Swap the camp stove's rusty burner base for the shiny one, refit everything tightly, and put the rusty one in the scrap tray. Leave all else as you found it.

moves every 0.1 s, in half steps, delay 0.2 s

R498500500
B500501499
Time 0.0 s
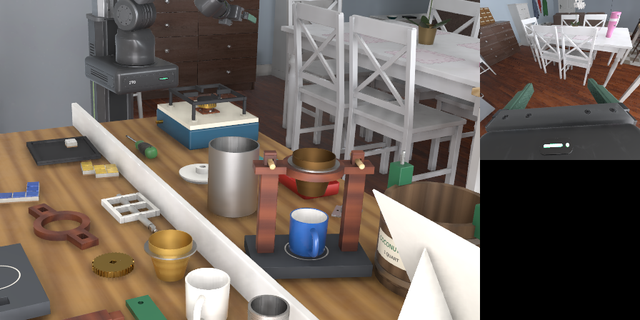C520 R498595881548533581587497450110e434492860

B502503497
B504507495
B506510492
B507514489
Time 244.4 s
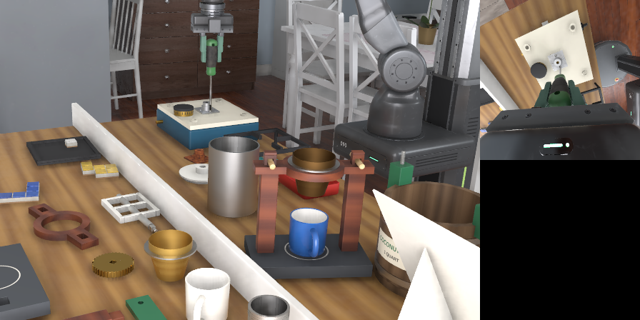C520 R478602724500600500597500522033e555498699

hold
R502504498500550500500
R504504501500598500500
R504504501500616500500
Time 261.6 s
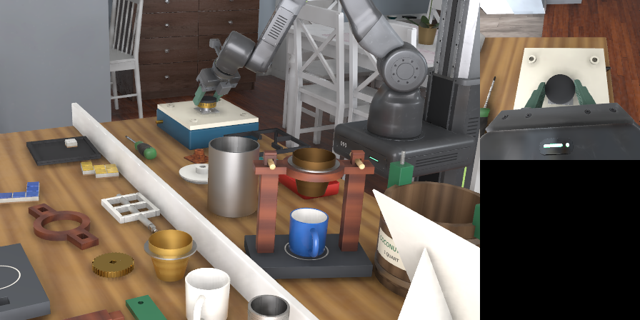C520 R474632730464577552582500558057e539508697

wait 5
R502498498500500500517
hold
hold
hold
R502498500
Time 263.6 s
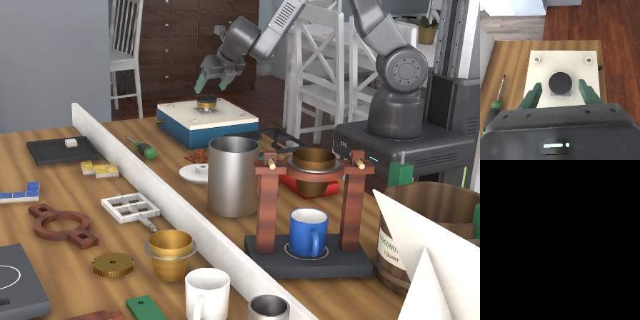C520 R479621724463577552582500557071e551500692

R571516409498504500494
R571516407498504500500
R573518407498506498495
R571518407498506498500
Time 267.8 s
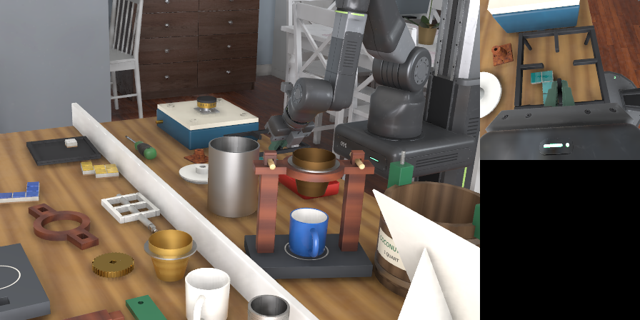C520 R523647668470579554588500548008e557512642

R502414502
R502398502
R500392500
R497398506
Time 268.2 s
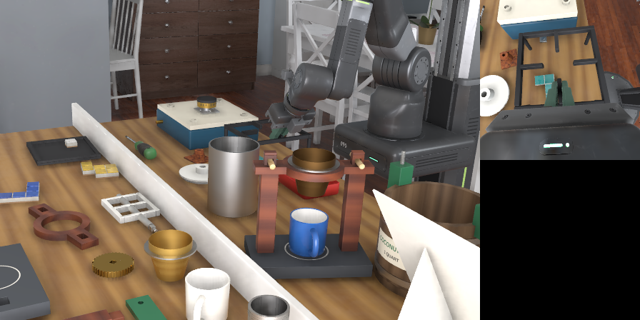C520 R523636668471579553588500548008e565503650

R476420532
R451442560
R433470582
R425488592
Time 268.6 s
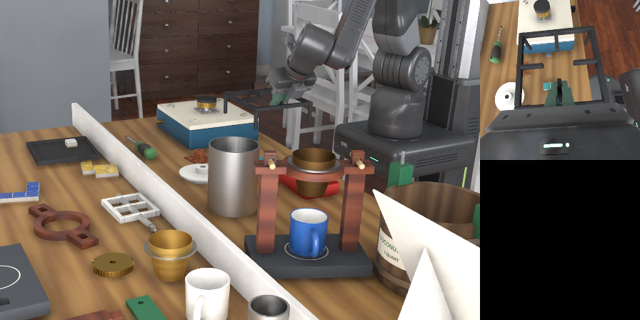C520 R521616670471579553588500548008e579492665

R422498596
R422498596
R422498596
R424500596504502503500
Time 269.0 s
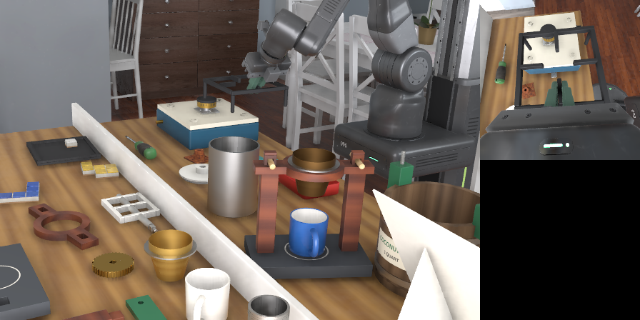C520 R505612689471580553588500548008e573492675

R424500594
R430504587
R448524564
R469548535
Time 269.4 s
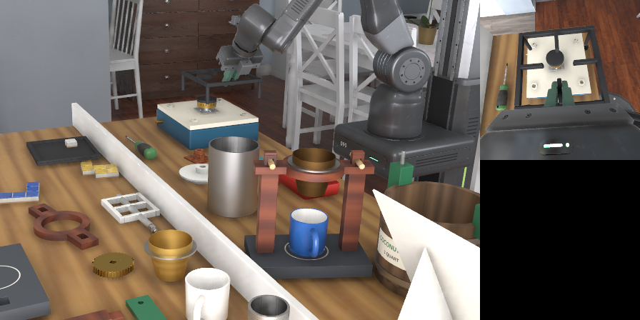C520 R488613710471579553588500548008e561495683

R487552514
R498544502
R503524496
hold
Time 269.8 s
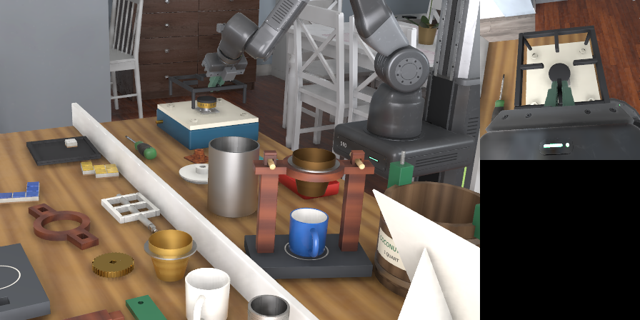C520 R480622720471579554588500548008e550501687

hold
hold
hold
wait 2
R504492499504500503500
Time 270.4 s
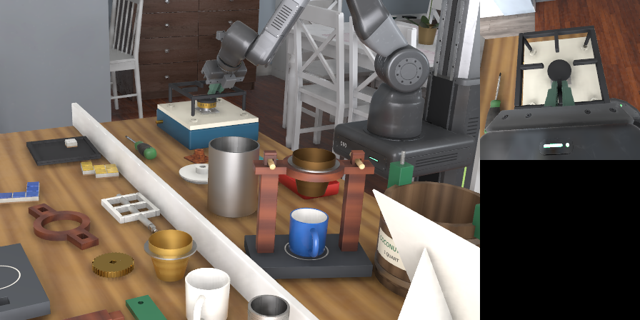C520 R480625720471579554588500548008e547503688

hold
hold
hold
R504504499
R504514499
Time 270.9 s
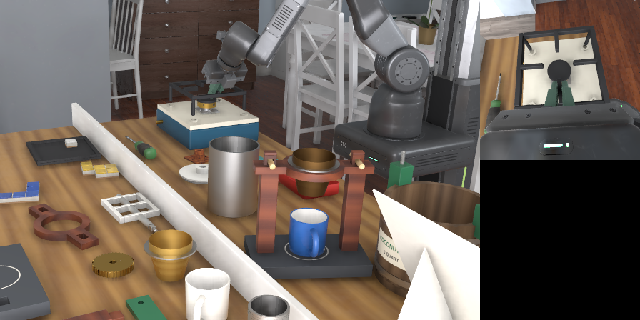C520 R480625720470579554588500548008e547503687

R504516499
R504512499
R504504499
hold
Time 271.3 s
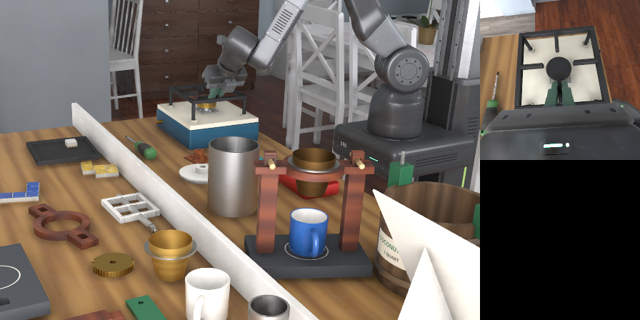C520 R481629719470579554588500548008e545504688

R502496500502500500500
hold
hold
R502500500500500500528
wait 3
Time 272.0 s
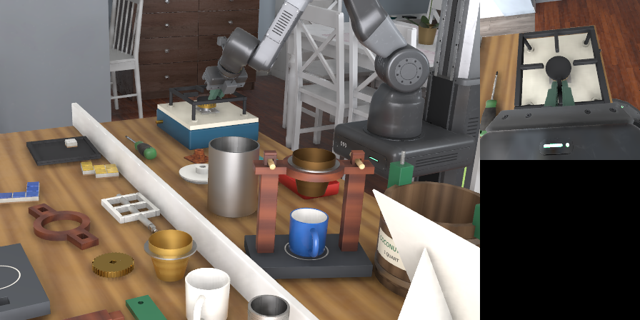C520 R481629719470578555588500548008e544505688

hold
hold
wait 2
R505474495
R506448489500500500503
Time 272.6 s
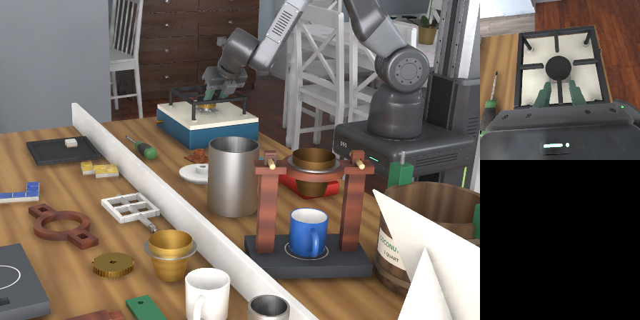C520 R481629720470578555588500548036e544505688

R507428473500498500500
R504426454500492500505
R497446422498476498500
R491476399496462497504
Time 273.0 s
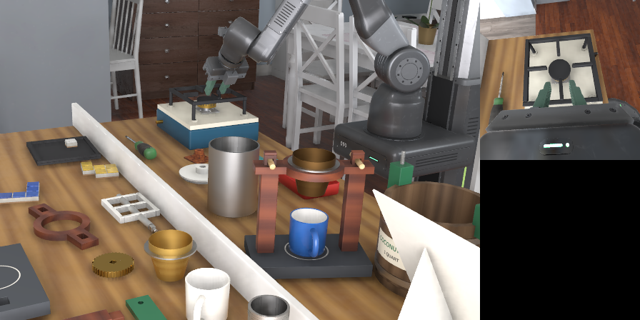C520 R481622718470578554588500548036e551500686

R487504388498456498500
R487522388498456500503
R488546396500462500500
R490564409500466502500
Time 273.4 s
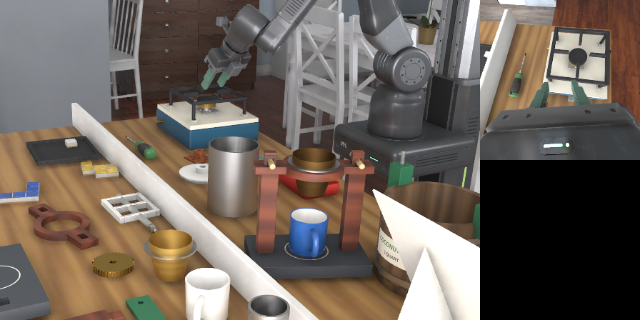C520 R480614697459580545573500568045e560496680

R491572427500472502500
R495568446500480502500
R498556463498486500500
R500540476498490500503
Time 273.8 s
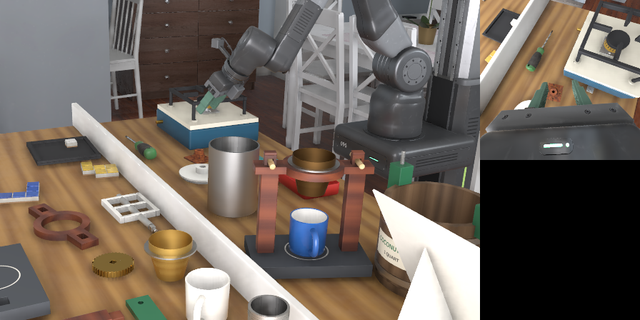C520 R477625677449579534554499584048e552502672

R500520488
hold
hold
hold
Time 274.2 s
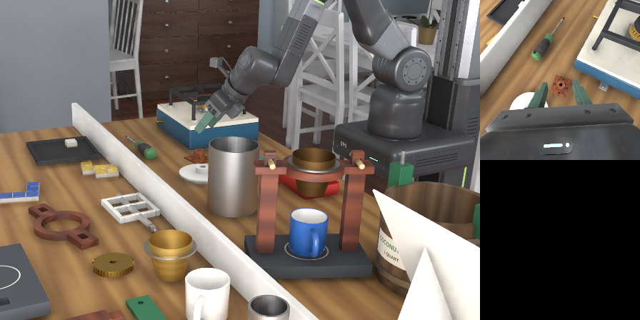C520 R476634671446579530548500588051e545507670

hold
hold
hold
R502500502
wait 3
R499520504500500500495
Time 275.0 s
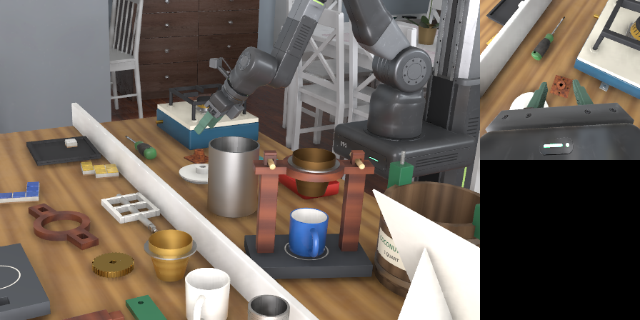C520 R476635671446579529548500588051e544507670

R495544505500500500492
R488556508
R486556508
R488548508
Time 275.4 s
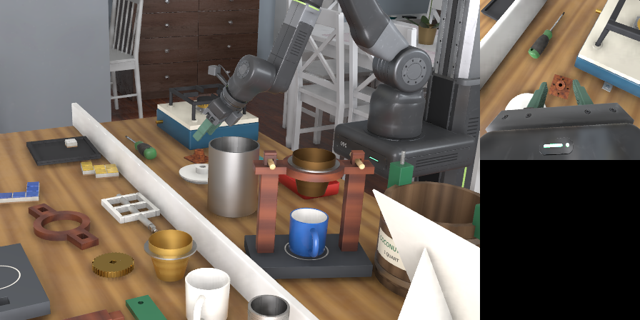C520 R475641672446579529548500588051e540510670

R491534506
R495516505
hold
hold
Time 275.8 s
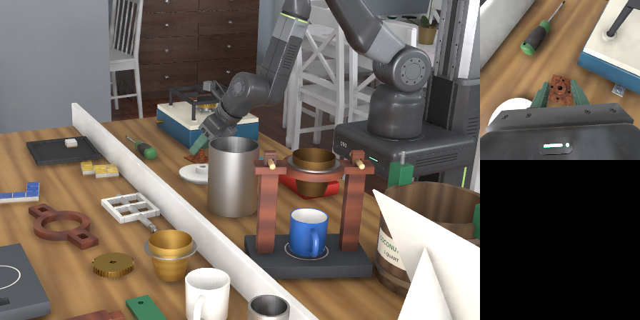C520 R472650674446579529548500588043e531518670

R502498500500500502460
R502498500500500502460
R502500500500500500460
hold
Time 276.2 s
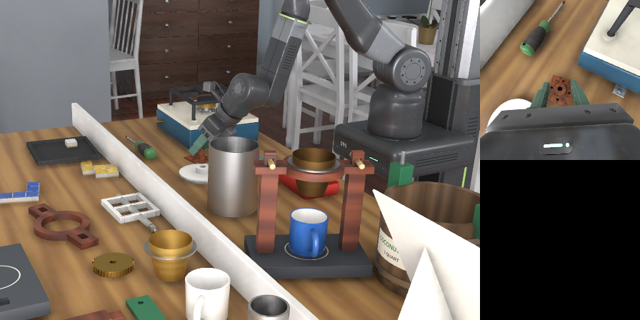C520 R472651674446579529548500588043e530519671

hold
R502498498500498500472
hold
hold
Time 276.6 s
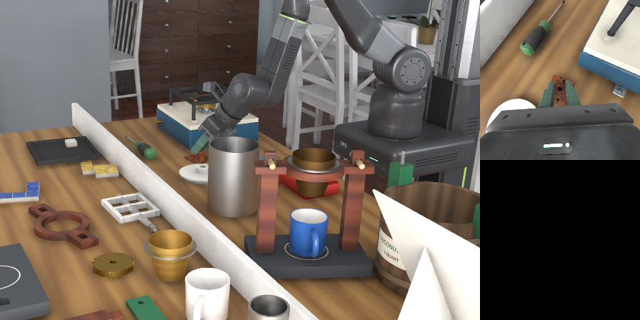C520 R472651674446579529548500588021e530519671

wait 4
R502472500
R504444499
R518422491
R536418480500496500500
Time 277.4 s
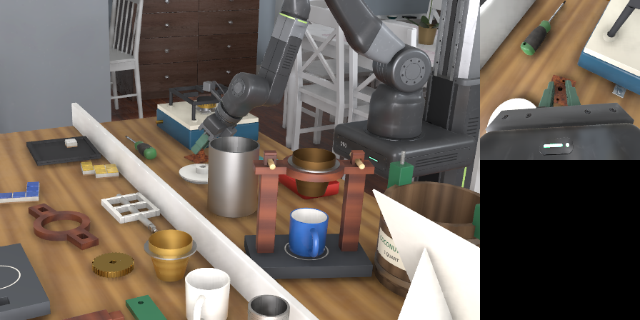C520 R472649674446579529547500588021e532517671

R564438461500484498500
R589466445500474498500
R601484437500470498500
R605490435498472498500
